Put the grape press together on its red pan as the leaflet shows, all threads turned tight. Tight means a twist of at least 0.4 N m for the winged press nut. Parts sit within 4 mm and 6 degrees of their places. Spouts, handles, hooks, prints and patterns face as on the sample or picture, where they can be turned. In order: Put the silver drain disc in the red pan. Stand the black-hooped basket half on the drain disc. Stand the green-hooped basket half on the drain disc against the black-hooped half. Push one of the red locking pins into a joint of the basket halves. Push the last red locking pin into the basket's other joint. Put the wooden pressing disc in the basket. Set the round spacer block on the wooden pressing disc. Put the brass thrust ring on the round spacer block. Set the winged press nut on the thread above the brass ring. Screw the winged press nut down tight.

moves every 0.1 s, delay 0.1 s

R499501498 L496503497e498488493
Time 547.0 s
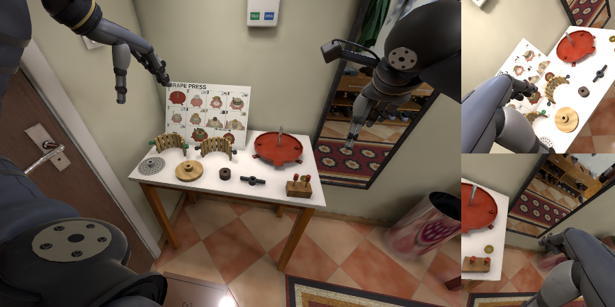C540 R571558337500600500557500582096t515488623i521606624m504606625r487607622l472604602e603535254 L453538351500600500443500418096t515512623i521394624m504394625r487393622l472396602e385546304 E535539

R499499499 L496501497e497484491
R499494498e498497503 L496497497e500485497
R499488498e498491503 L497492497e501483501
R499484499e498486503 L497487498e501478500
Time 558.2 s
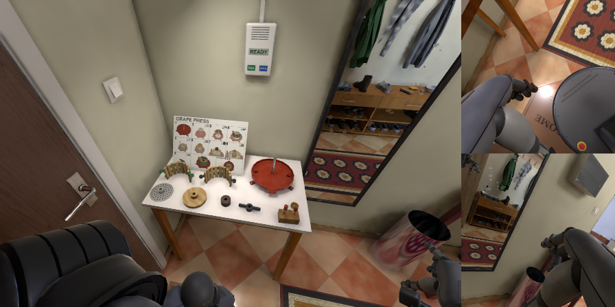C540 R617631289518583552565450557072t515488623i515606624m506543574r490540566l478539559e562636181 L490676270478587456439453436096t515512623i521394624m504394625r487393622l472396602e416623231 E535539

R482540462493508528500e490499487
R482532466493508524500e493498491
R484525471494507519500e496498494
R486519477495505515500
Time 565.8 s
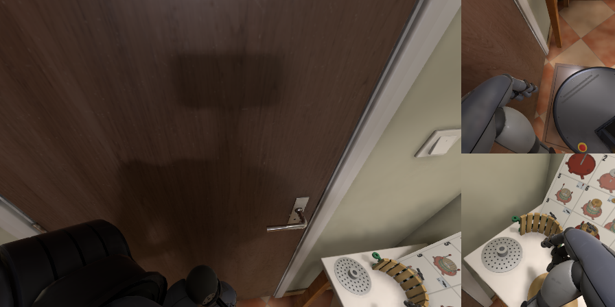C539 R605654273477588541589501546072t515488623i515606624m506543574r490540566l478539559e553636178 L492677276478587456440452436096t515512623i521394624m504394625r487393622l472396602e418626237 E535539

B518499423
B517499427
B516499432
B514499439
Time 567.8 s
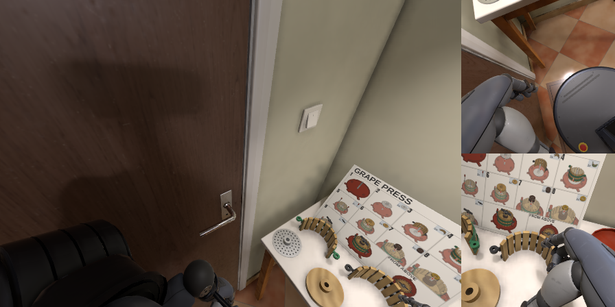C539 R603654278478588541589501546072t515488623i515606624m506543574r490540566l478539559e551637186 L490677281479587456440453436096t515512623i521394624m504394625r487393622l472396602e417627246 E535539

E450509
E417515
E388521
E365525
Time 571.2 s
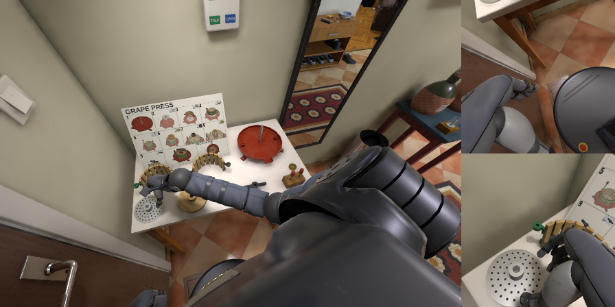C553 R424668321466589469434500575039t515510625i515584625m506544574r490540566l479539559e535630298 L453672236537587467544453424096t515512623i521394624m504394625r487393622l472396602e469621156 E461553

R486507495499496501500e486495506
R490504496500497501500
R493503498
hold
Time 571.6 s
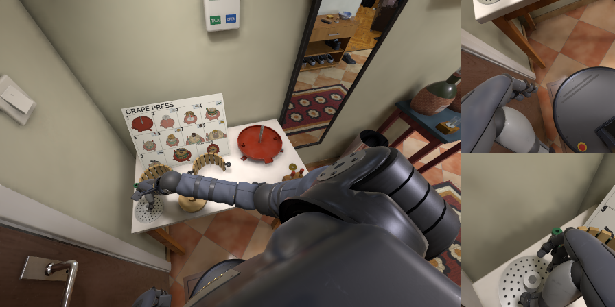C553 R416672318467588466428500570039t515510625i515584625m506544574r490540566l479539559e528627302 L455671236536587467545453424096t515512623i521394624m504394625r487393622l472396602e469620156 E461553

hold
hold
R500505500t500505500i500496500
R501510500t500506500i500495500
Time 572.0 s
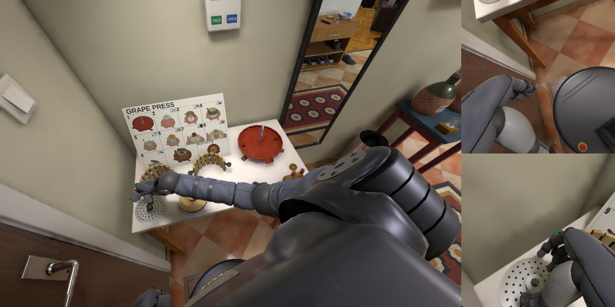C553 R416672318467588467428500570039t515510625i515584625m506544574r490540566l479539559e529627302 L455671236536587467544453424096t515512623i521394624m504394625r487393622l472396602e471620156 E461553

R501516499t500506500i500495500
R499520499t500504500i500495500
R499518499t500503500i500495500
R499512500t500503500i500495500
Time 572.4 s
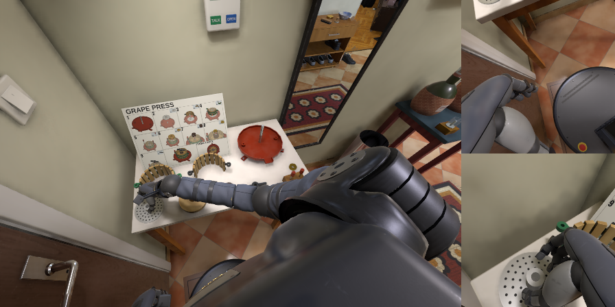C553 R416678318467588467428500570029t515516625i515578625m506544574r490540566l479539559e528628301 L455671236536587467544453424096t515512623i521394624m504394625r487393622l472396602e470621156 E461553

R500507501t500504500i500495500 L500501500
Rt500504500i500495500
Rt500504500i500495500
Rt500505500i500495500
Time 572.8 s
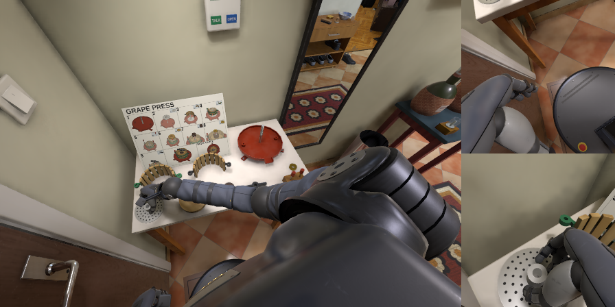C553 R416681318467588467428500570022t515521625i515572625m506544574r490540566l479539559e527628300 L455671236536587467544453424096t515512623i521394624m504394625r487393622l472396602e470621156 E461553

Rt500505500i500495500
Rt500505500i500495500
Rt500505500i500495500
Rt500501500i500499500
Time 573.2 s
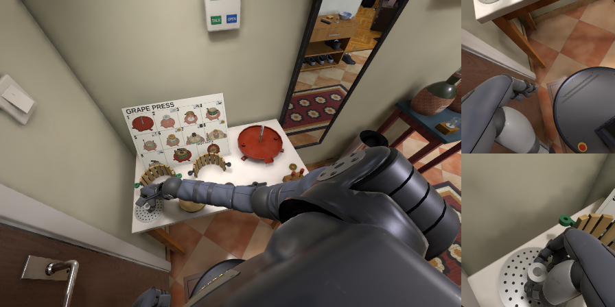C553 R416681318467588467428500570014t515526625i515567626m506544574r490540566l479539559e527628300 L455671236536587467544453424096t515512623i521394624m504394625r487393622l472396602e470621156 E461553

Rt501506498i501493498m500500499r500500499
Rt501511497i501489497m500500497r500500497l500500497
Rt501512497i501489497l501500497
Rt501512497i502488497m500500497r500500497
R500501500t501513497m500500497r500500497l501501498
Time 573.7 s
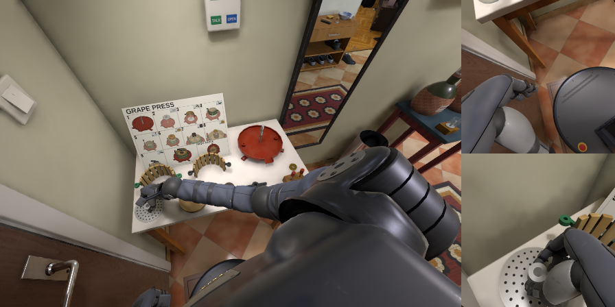C553 R416681318467588467428500570011t515528624i515564625m506544571r490540564l479539557e527628300 L455671236536587467544453424096t515512623i521394624m504394625r487393622l472396602e470621156 E461553

R501501501i502488496m500500497r500500497l500500498
R501501501t501514496i501487496m500500497r500500497l500500498
R501501501m500500497r500500497l500500498
Rm500500497l500501498
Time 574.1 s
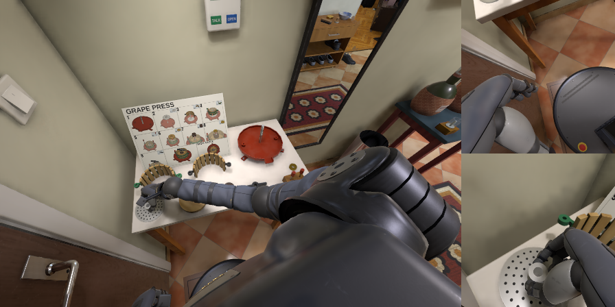C553 R417681318467588467428500570011t515528624i516564625m506544568r491540560l479540555e528628300 L455671236536587467544453424096t515512623i521394624m504394625r487393622l472396602e470621156 E461553

Rt502514496i502486496m500500497r500501498l500501498
Rt502515496l500501498
R499498500i502485495m500501498r499501499
R499492500t502516496r499501499l500501499
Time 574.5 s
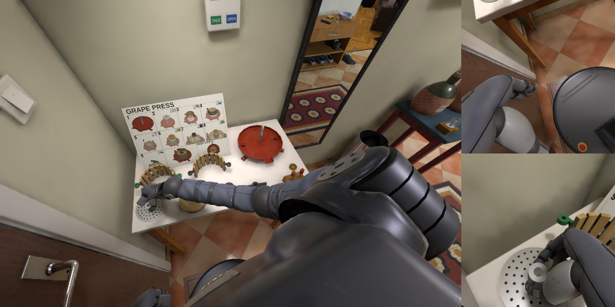C553 R417681319467588467428500570011t515528624i515564625m506544564r491541557l479541552e528628300 L455671236536587467544453424096t515512623i521394624m504394625r487393622l472396602e470621156 E461553

R499482500500503500500i503484495
R500472500500505500500r500501499
R503462501499508500500t502518494i503482494r500502499e507500502
R508456504500510500500t502520494i502481493e509498510
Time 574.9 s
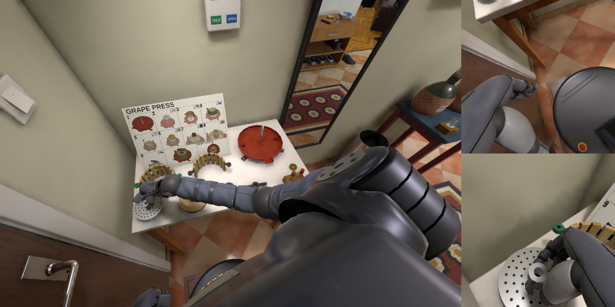C553 R417673319466588468431499572011t515528624i516564625m506545563r490542557l478542551e529628299 L455671236536587467544453424096t515512623i521394624m504394625r487393622l472396602e470621156 E461553

R518459511500512500500e515498509
R530468520500513500500i503481493e521502501
R538478526500512499500e526503497
R541485527500512499500e529501499
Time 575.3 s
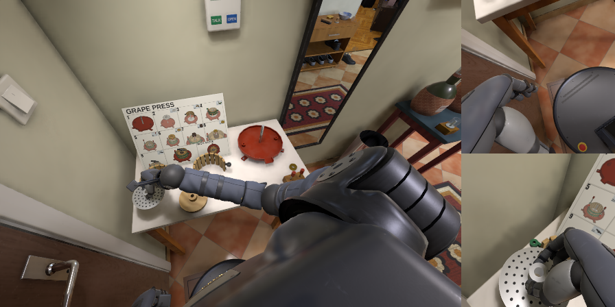C553 R425656324460588474445499583010t515529624i515564625m506545563r490543556l478542551e536628301 L455671236536587467544453424096t515512623i521394624m504394625r487393622l472396602e470621156 E461553

R542489528499511500500
R543491529500511500500
R543492530500511500500
R542492529500511500500
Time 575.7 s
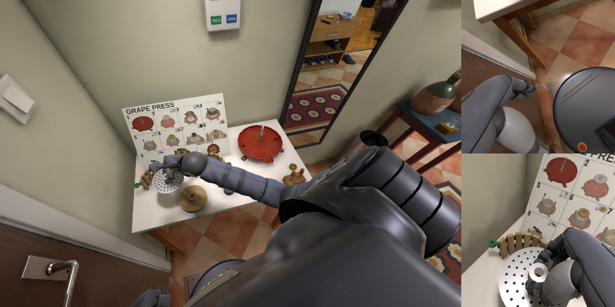C553 R443650336457588481460500592010t515529624i515564625m506545563r490543556l478542551e550628301 L455671236536587467544453424096t515512623i521394624m504394625r487393622l472396602e470621156 E461553

R542492529500511499500
R542491529500511499500
R542492529500510500500e530490505
R542492529500510500500e529488505
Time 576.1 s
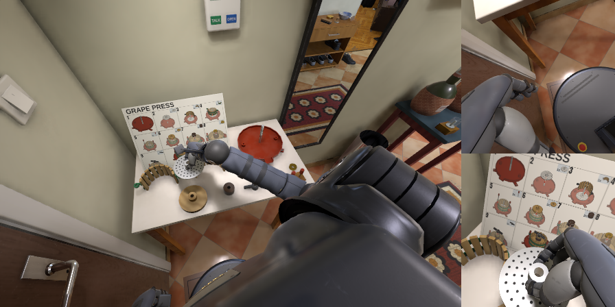C553 R462646349454588489476500597010t515529624i515564625m506545563r490543556l478542551e562626301 L455671236536587467544453424096t515512623i521394624m504394625r487393622l472396602e470621156 E461553

R542491529500511500500e527488503
R541491528500511499500e525488502
R540492528500511499500e524487501
R539492529500511499500e524487501
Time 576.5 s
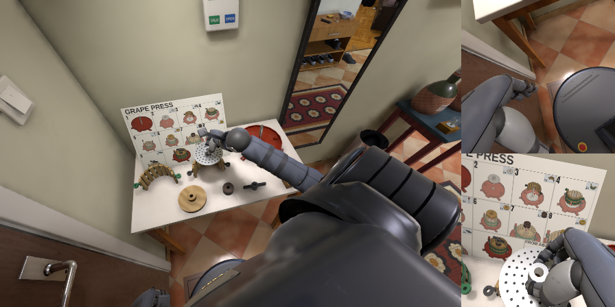C553 R479641362453588496492500600010t515529624i515564625m506545563r490543556l478542551e572621302 L453671236536587467545453424096t515512623i521394624m504394625r487393622l472396602e468621156 E461553

R537493529500511499500e524486500
R536495529500511499500e525486498
R535496529500511499500e526485496
R534498529500511499500e527485494
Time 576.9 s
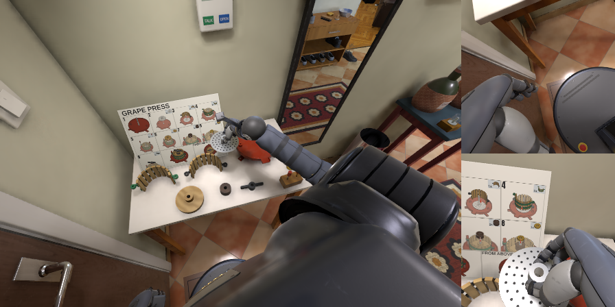C553 R493638374452588503508501600010t515529624i515564625m506545563r490543556l478542551e572617302 L448671235536588467545453424096t515512623i521394624m504394625r487393622l472396602e460621155 E461553

R534499529501511499500e527485492
R538502529500512499500e525486491
R542505529500512499500e522488491
R542507529500511500500e519489492 L501502500500500500500
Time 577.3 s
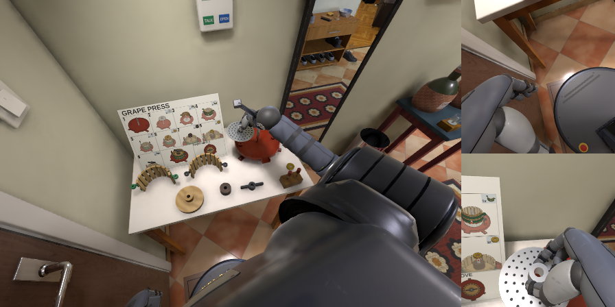C553 R511637387454588511525500597010t515529624i515564625m506545563r490543556l478542551e579613302 L447671235536587468545453424096t515512623i521394624m504394625r487393622l472396602e460621155 E461553

R537508525500509500500
R529507521500508500500
R518506514500506499500
R508504509500504499500
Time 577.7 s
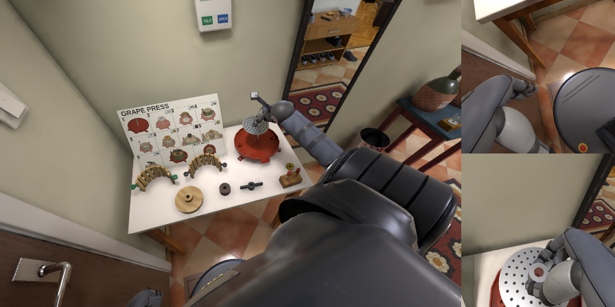C553 R526640398456588518538500592010t515529624i515564625m506545563r490543556l478542551e580611302 L447671235536587468545453424096t515512623i521394624m504394625r487393622l472396602e458621155 E461553

R502503504
hold
hold
hold
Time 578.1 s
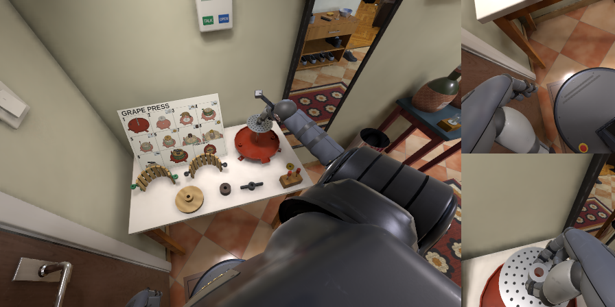C553 R531640401457588520541500591010t515529624i515564625m506545563r490543556l478542551e581611302 L447671235536587468545453424096t515512623i521394624m504394625r487393622l472396602e459621155 E461553

hold
hold
R496502500
R495502500
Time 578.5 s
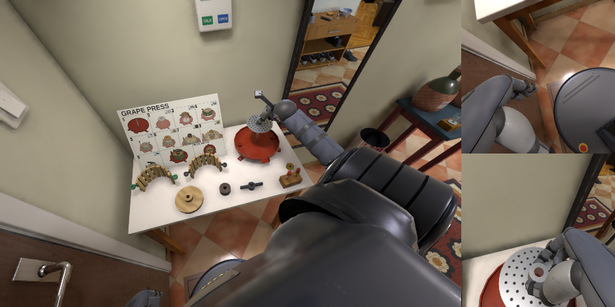C553 R530640401457588520541500591010t515529624i515564625m506545563r490543556l478542551e581611302 L447671235536587468545453424096t515512623i521394624m504394625r487393622l472396602e459621155 E461553

hold
R496502500
hold
hold
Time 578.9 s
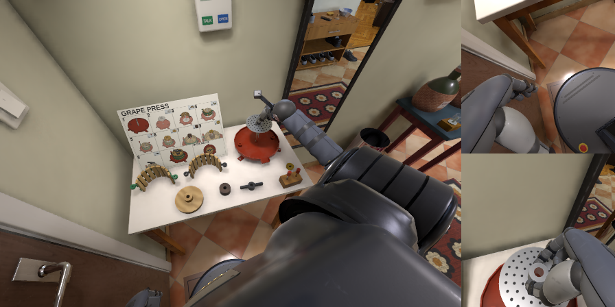C553 R530640401457588520541500591010t515529624i515564625m506545563r490543556l478542551e580611302 L447671235536587468545453424096t515512623i521394624m504394625r487393622l472396602e459621155 E461553

R498502500
R498505500
R498509500500500499500
R498512500
